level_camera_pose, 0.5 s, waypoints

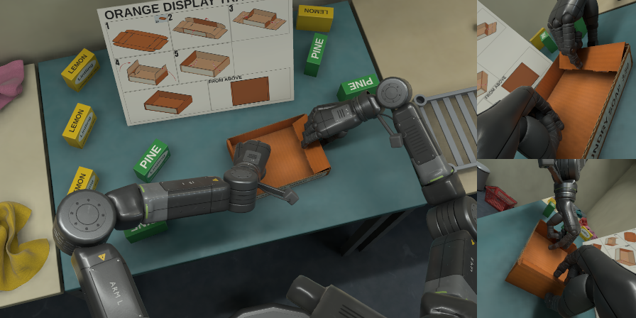R 187 1126 485, -31 95 -8, -92 -32 -23, 14, tips 15 28 124, 15 71 125, 6 44 75, -10 40 66, -22 39 59. L 55 1146 433, 3 99 11, -25 11 -96, 0, tips 21 -44 81, 18 -47 123, 6 -43 74, -10 -40 66, -22 -39 60. Base. Camera 1939, 1 93 37, 100 -1 0
R547782371469595492408468477014t500500500i500500500m500500500r500500500l500500500 L514786358503599511475511404000t500500500i500500500m500500500r500500500l500500500 B500500500

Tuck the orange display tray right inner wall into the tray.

R548783372490598481404485475000t501507499i501491499m500500496r500500497l501500498 L514791357502600508474509404000t501499501i498484505r500501500
